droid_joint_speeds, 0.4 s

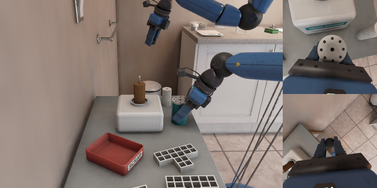R joints -5 13 100 -7 -94 -160, 581 -198 215, 34 -10 -93, -28 -96 0, 28. L joints -30 -16 95 -18 -51 -147, 409 90 32, 53 -3 -85, -6 -100 -1, 55. Torso joints 831. Base. Camera 353 809 428, 23 -88 -41, -97 -26 1

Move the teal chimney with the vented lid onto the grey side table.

[0.00, 0.00, 0.00, 0.00, 0.00, 0.00, 1.00, 0.00, 0.00, -0.01, 0.00, 0.01, 0.01, 0.19, 0.000, 0.000, 0.000, 0.000]
